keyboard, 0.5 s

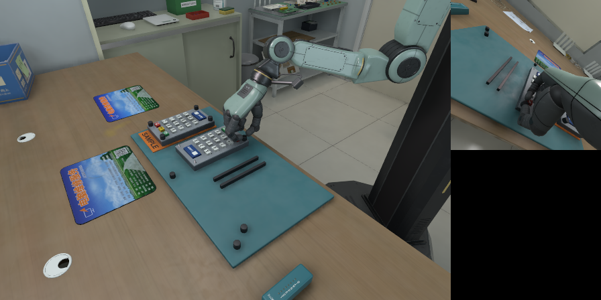R 42 483 668, 0 100 0, -84 0 -54, 4, tips 22 39 129, 24 73 131, 8 52 90, -13 48 80. Base. Camera 522, -2 62 78, 100 2 0

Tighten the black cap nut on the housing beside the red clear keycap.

> a1 s2 q42
